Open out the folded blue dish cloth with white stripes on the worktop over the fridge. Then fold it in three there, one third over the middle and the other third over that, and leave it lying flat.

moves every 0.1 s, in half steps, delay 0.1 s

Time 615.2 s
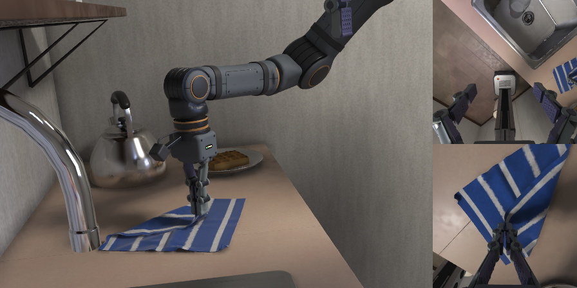C515 R485589465501600499425501566002e549532517 L542510364500600500424500565106e611481400

R491464513498502496500
R477432529493506491500
R461412547493508489500
R453420558493508491500
R444436569494508499500
R439452576493510505500
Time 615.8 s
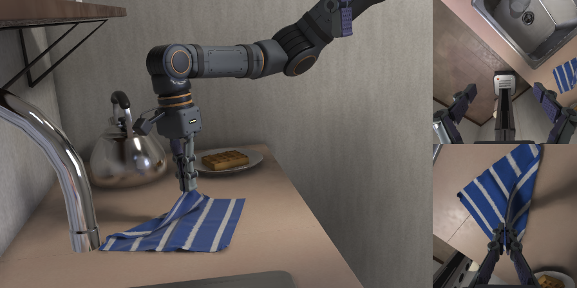C515 R479577471506600495428507569002e542524522 L542510364500600500424500565106e611481400

R435474580493510511500
R433492582494508515500
R433514581500508516500
R437532578506508515500
R446548567505508511500
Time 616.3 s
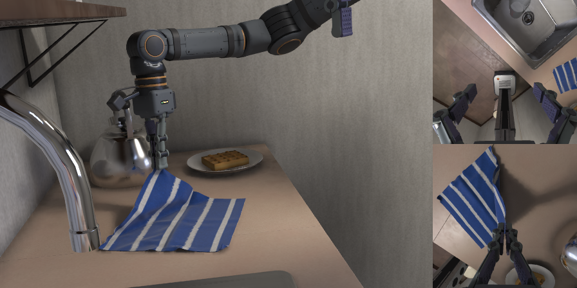C515 R463573490498600491432506573002e538514531 L543510364500600500424500565106e611481400

R456560554503508508500
R469564540499506506500
R479564531495504509500
R487564524493504509500
R490560521493502509512
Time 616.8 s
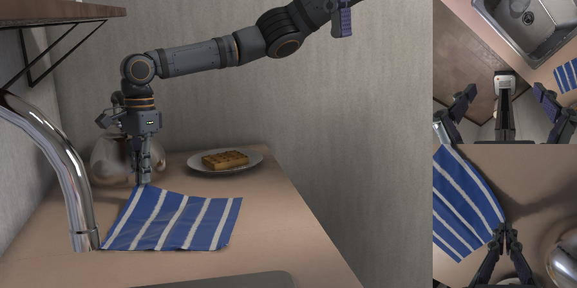C515 R453587501492599490436503577002e537516525 L542510364500600500424500565106e611481400

R494540517497502508500
R495518511
R499502506509502507500
R500498504517502508500
R500496504521502510500
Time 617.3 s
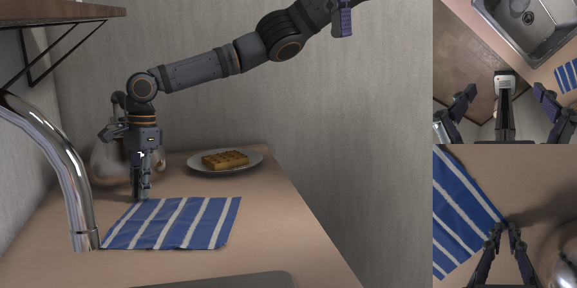C515 R451594504487599490437499577014e537517523 L542510364500600500424500565106e611481400

R497496508521502510500
R495496511519502508500
R495496511513502507500
R495494511508500503500
R495488511
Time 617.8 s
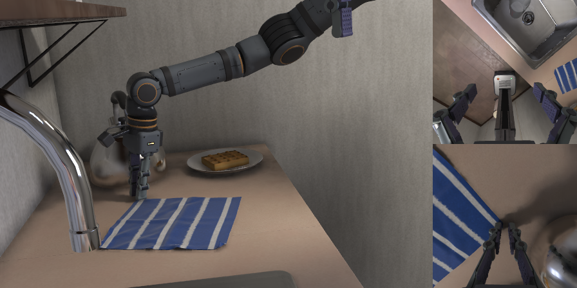C515 R449594506481598504438485577014e538519522 L542510364500600500424500565106e611481400

R497472508
R501456508
R503458506
hold
hold
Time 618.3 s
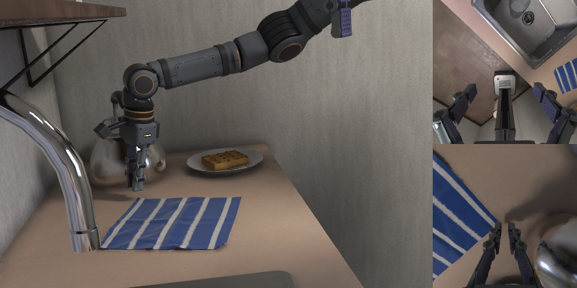C515 R448588507481598505438484577014e537517524 L542510364500600500424500565106e611481400

hold
hold
R533496492489526493514
R563494486478552486500
R586492482476570481500
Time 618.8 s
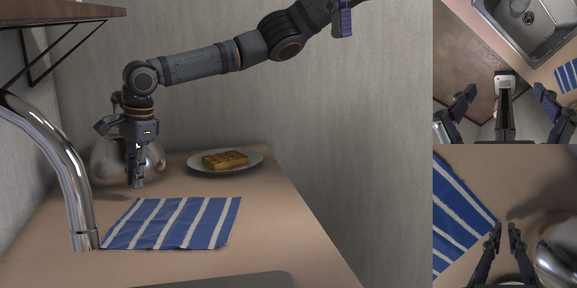C515 R450587506484599503444488582014e538517528 L542510364500600500424500565106e611481400

R592492481477576479500
R596496476487578479500
R596502474498576480500
R586514476500564482500
R572522481498548484500
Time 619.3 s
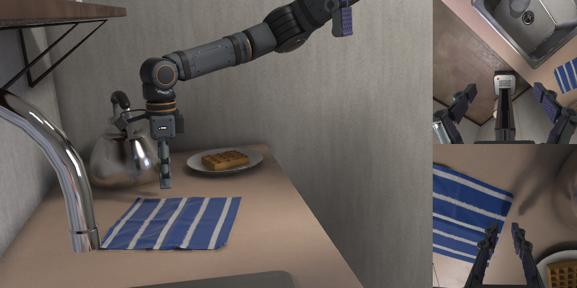C515 R469587501497600498496502600028e543514540 L543510365500600500424500565106e611481400

R551522490497530490500
R534514496497516494500
R518504498
R510500499498502498500
hold
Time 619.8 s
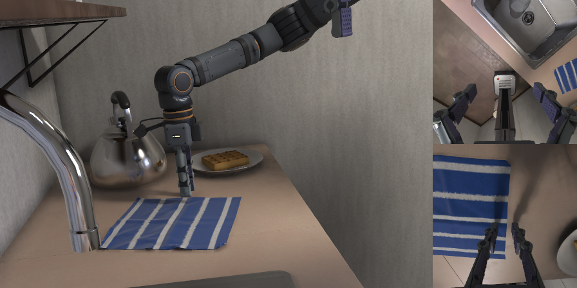C515 R478592499502600497515503599028e545514542 L542510364500600500424500565106e611481400

hold
R502496502
hold
R502500502
R504506502
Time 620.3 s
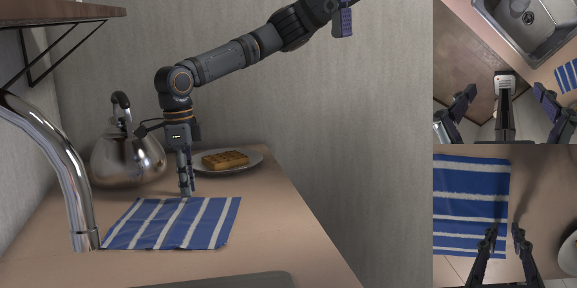C515 R478592499503600496515503599028e545514542 L542510364500600500424500565106e611481400

R504510500
R504512500
R504512500
R504512502
R504510502
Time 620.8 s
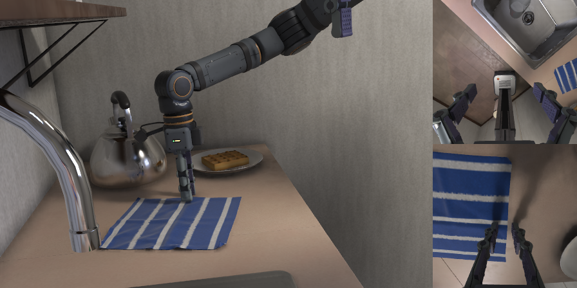C515 R478595499503600496515503599028e545517540 L542510364500600500424500565106e611481400

R504496502
hold
hold
hold
hold
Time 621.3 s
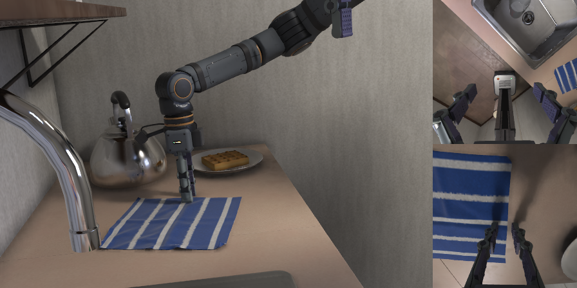C515 R478595499503600496515503599028e545517540 L542510364500600500424500565106e611481400

hold
R504498500
R504498500500500500493
R502500498
R502498496500500500486
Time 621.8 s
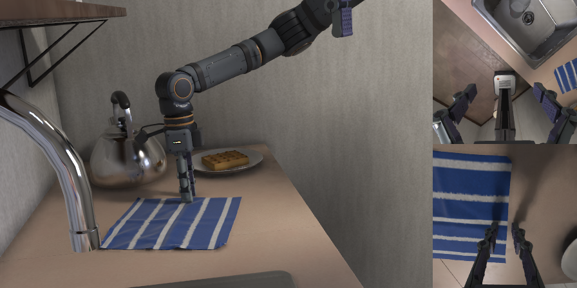C515 R478595499503600496515503599024e545517540 L543510364500600500424500565106e611481400

R501498492
R503498492500500500493
R503498492500500500493
R503498492
R503498494500500502495
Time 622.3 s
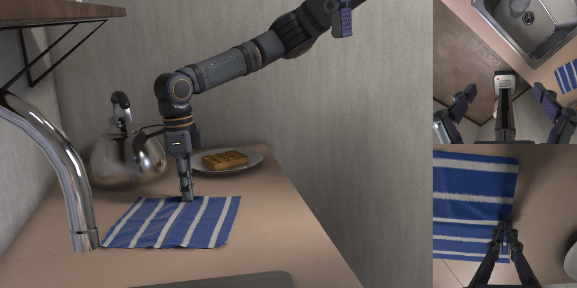C515 R478595497503600496515503599003e545518539 L542510364500600500424500565106e611481400

R503498494
R503496496
hold
R502490498
R502482498
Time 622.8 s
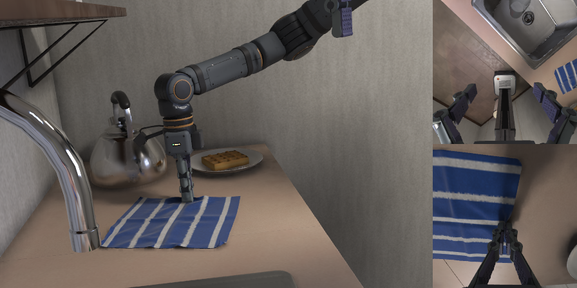C515 R478595496503600497515503599002e545519538 L542510364500600500424500565106e611481400

R501470492
R503466488
R503472490
hold
hold
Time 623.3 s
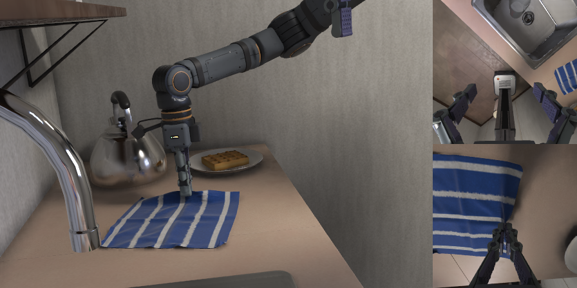C515 R477590494502600497515503599002e544517538 L542510364500600500424500565106e611481400

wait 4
R504496502
hold
hold
R500474482512500497500
R497452458521502493500
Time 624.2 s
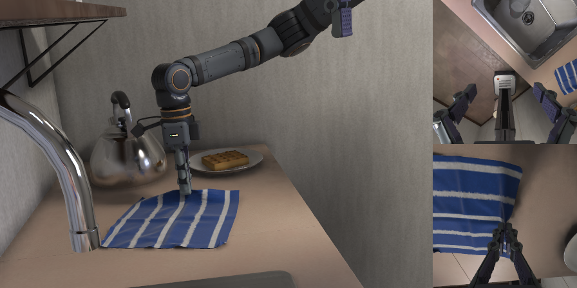C515 R477590494503600497515503599002e544517537 L542510364500600500424500565106e611481400

R494444432524502499500
R494458418521500506500
R492486412513500510500
R492510414509500509500
R493532424
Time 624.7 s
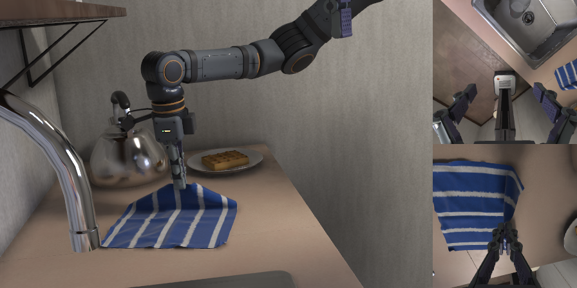C515 R475582479501599511516489598002e542527516 L542510364500600500424500565106e611481400

R494542436
R496550450
R500548464498498502512
R501532476
R500512484496500502500
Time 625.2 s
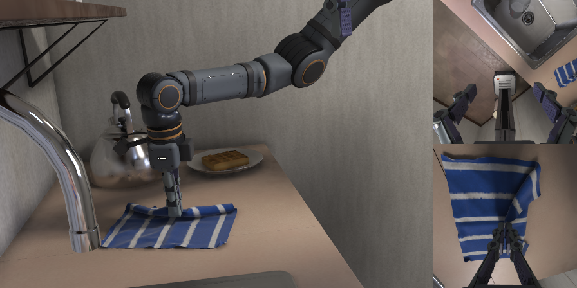C515 R473592467500599512516488598005e543529501 L542510364500600500424500565106e611481400

R501500492492500501500
R501498494488500499500
R501500492486500500500
R500502486486500500500
R500502482488500499500
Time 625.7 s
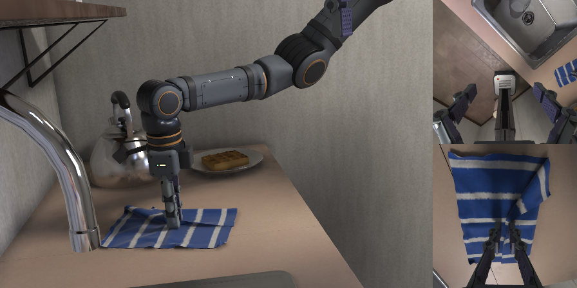C515 R473594464500600505516495599014e543529502 L542510364500600500424500565106e611481400

R499500478490500499500
R499496478494500501500
R502490480
R502470486
R503454492
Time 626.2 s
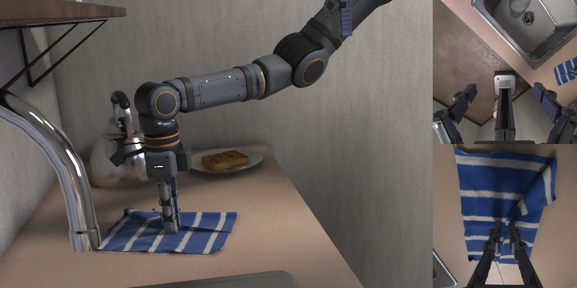C515 R472594459500600500515500599014e543528500 L542510364500600500424500565106e611481400

R502458498
hold
hold
hold
R504498500
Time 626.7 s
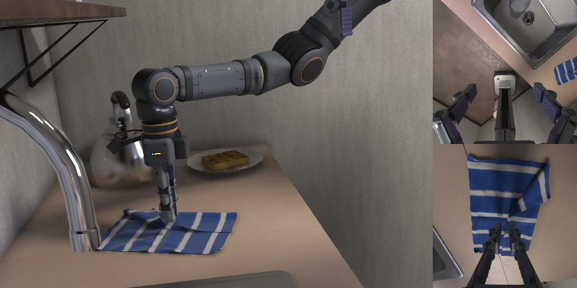C515 R472588459500600500516500599014e542528501 L542510364500600500424500565106e611481400

hold
hold
R489480540500520500512
R471468578500538500500
R457470608500552500500
R455488612498554500500
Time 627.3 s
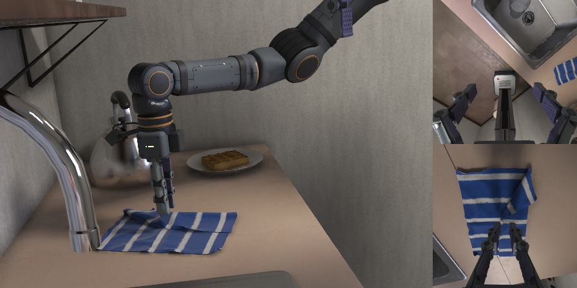C515 R467585469500600500533500594026e539525508 L542510364500600500424500565106e611481400

R463506595498542500500
R474518570498528502500
R487518542498516502500
R495512523
R499504510
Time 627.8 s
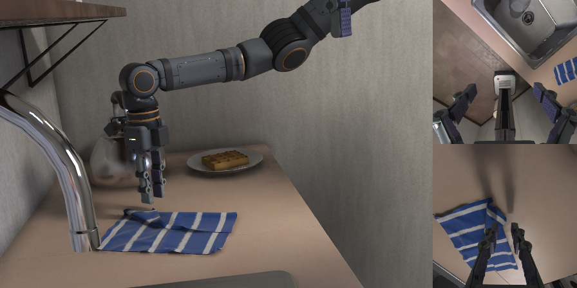C515 R461588483500600498553502585026e537521514 L542510364500600500424500565106e611481400

hold
hold
hold
hold
hold
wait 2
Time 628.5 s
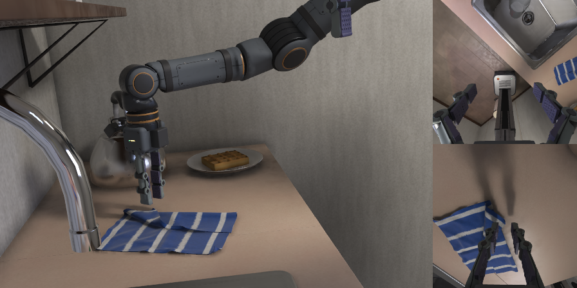C515 R461588484500600498553502585026e537521513 L542510364500600500424500565106e611481400

R506496499
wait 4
R506500503
R509504505
R509508507
R506508503
R506510501
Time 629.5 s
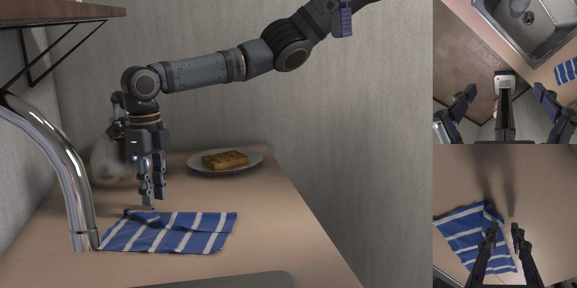C515 R461589484499600498553502585026e538521514 L542510364500600500424500565106e611481400

R504510500
R504510502
R504510502
R504510500
R504510500
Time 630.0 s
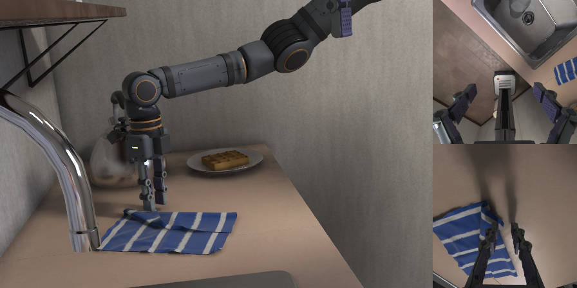C515 R461592484500600498553502585026e538522513 L542510364500600500424500565106e611481400

R504510502
R504510502
R504510502
R504496502
hold
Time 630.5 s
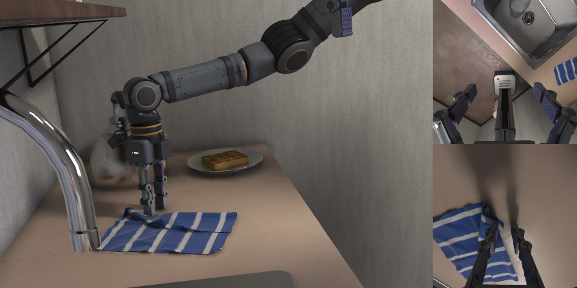C515 R461594484499600498553502585026e538522512 L543510364500600500424500565106e611481400

hold
hold
hold
hold
hold
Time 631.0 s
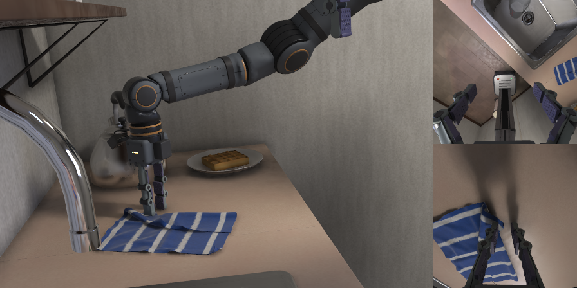C515 R461594484500600498553502585026e538522512 L542510364500600500424500565106e611481400

R504498500
R504500498500500500493
hold
R502498496500500500487
R501498494
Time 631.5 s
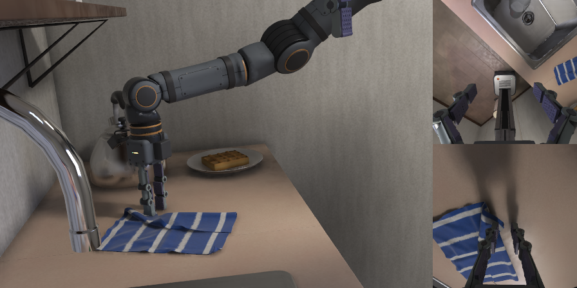C515 R461594484500600498553502585018e538522511 L543510364500600500424500565106e611481400

R499498492500500500482
R499498494
R499498494
R501498494
R502496496
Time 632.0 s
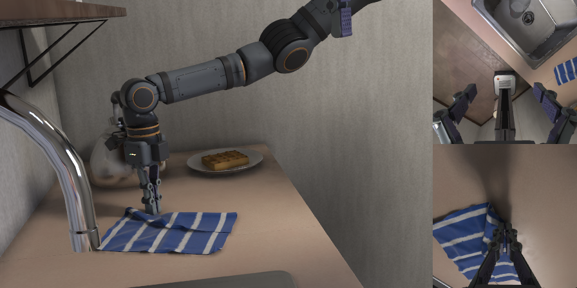C515 R460595482500600498553502585001e537521508 L542510364500600500424500565106e611481400

R502496498
hold
R502490498
R502482498
R499470494
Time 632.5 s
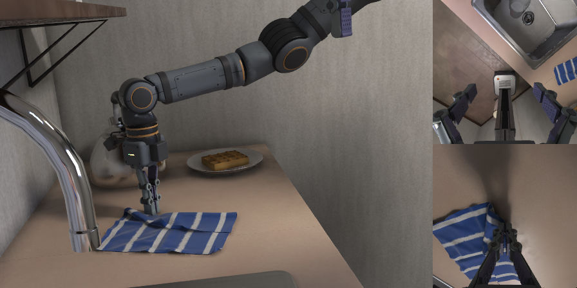C515 R460594482500600498553502585001e536521508 L542510364500600500424500565106e611481400

R499464490
R499472492
hold
hold
R504496500
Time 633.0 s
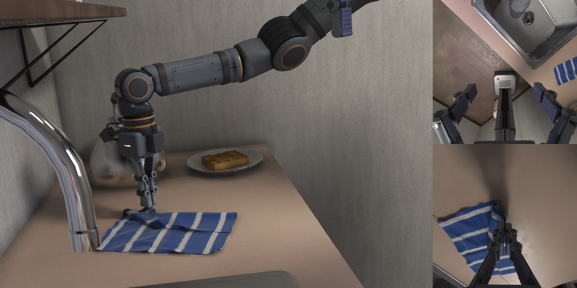C515 R459590480500600498553502585001e536520508 L542510364500600500424500565106e611481400

hold
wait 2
R486478484497516510500
R465464464496528521500
R449476448494534531500
R447506444494530537500
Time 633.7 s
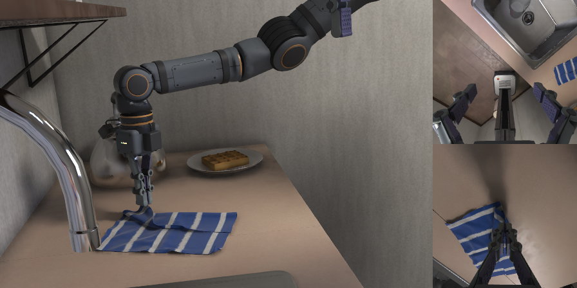C515 R455586476492600497561507579000e535520506 L542510364500600500424500565106e611481400

R456536451503524538500
R469544461512518535513
R485530474511510523500
R492510483504504514500
R497498494493500507500
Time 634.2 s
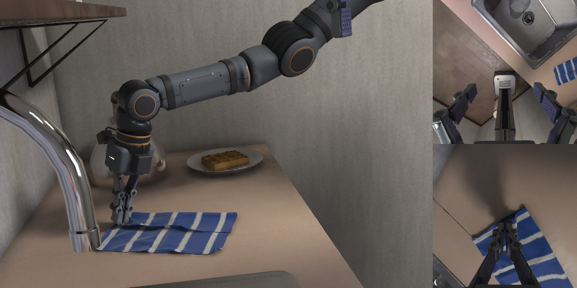C515 R446593467470595503569519570007e538522497 L542510364500600500424500565106e611481400

R500496498485498506500
R498496498479496507500
R493496495477496507500
R493496493481496506500
R493496493486498504500
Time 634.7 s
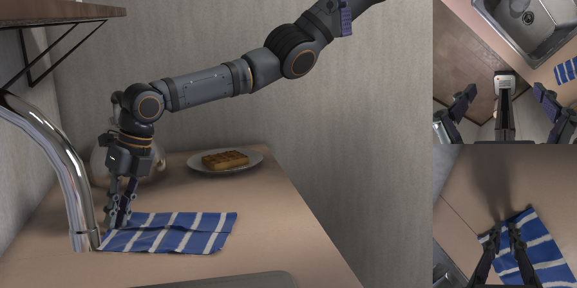C515 R444593466466593491567531568013e538524502 L542510365500600500424500565106e611481400

R493494491492498503500
R495488491
R497472492
R500456496
R502458498
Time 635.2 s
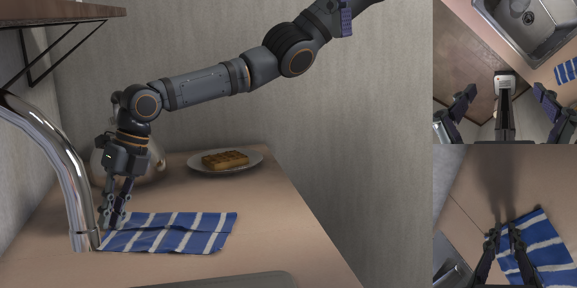C515 R442590464465592486565535567013e537522502 L542510364500600500424500565106e611481400

hold
R504490502
hold
hold
hold
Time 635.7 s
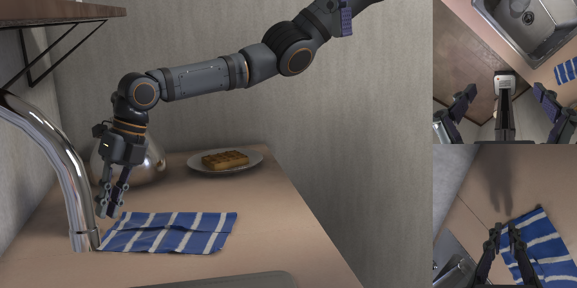C515 R442586464464592486565535567013e537522503 L542510364500600500424500565106e611481400

hold
hold
R504496502
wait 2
R529498474513482494514
R554500447529464490500
R574500425539448485500
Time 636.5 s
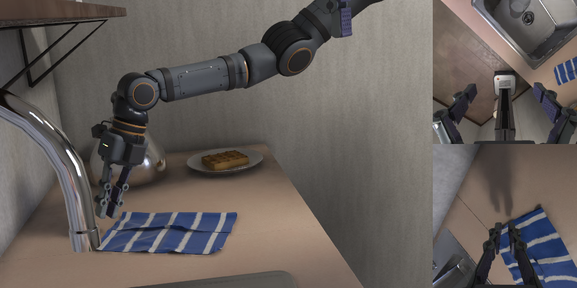C515 R444587462467594488562532572016e538523500 L542510364500600500424500565106e611481400

R577498420540444483500
R577500422538446483500
R574504429533450488500
R564512442526462495500
R549516456518474500500
